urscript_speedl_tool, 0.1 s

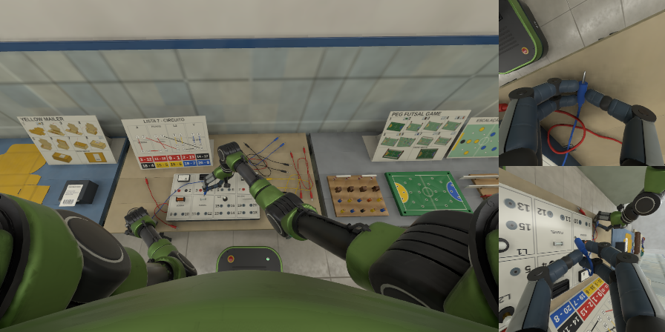R -197 845 333, -71 59 -39, -60 -79 -10, 0, tips 0 -7 143, 12 13 147, -12 1 143. L -512 1005 209, 0 100 1, -89 0 46, 7, tips 0 12 128, 12 -12 131, -12 -13 131. Base. Head 0 62. Camera 1005, 0 88 47, 100 0 0

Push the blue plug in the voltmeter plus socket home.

speedl(in_tool([0.000, 0.000, 0.000, 0.00, 0.00, 0.00]), a=5) # right
rq_move(255) # right
set_thumb([0.000, 0.000, 0.000]) # right
set_index([0.000, 0.000, 0.000]) # right
set_middle([0.000, 0.000, 0.000]) # right
speedl(in_tool([-0.009, -0.008, -0.013, 0.00, 0.00, 0.00]), a=5) # left
rq_move(255) # left
set_thumb([0.000, -0.028, -0.002]) # left
set_index([0.000, 0.012, -0.003]) # left
set_middle([0.000, 0.021, -0.003]) # left
set_base([0.000, 0.000, 0.00])
set_head([0.00, 0.00])
